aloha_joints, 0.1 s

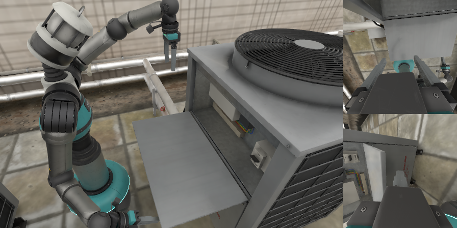R joints -20 -3 62 110 64 -72 27, 254 -413 608, 80 4 -59, -59 1 -80, 0. L joints 121 7 -92 49 113 -111 46, 462 28 1043, 0 0 -100, 0 -100 0, 80. Torso joints 71. Camera 198 -753 1422, 26 73 -63, 95 -32 1
[2.116, 0.121, -1.609, 0.853, 1.977, -1.940, 0.800, 1.00, -0.342, -0.053, 1.076, 1.925, 1.111, -1.261, 0.465, 0.00, 0.071]

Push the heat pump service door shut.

[2.116, 0.122, -1.609, 0.854, 1.977, -1.940, 0.800, 1.00, -0.280, -0.034, 1.021, 1.872, 1.041, -1.223, 0.483, 0.00, 0.071]
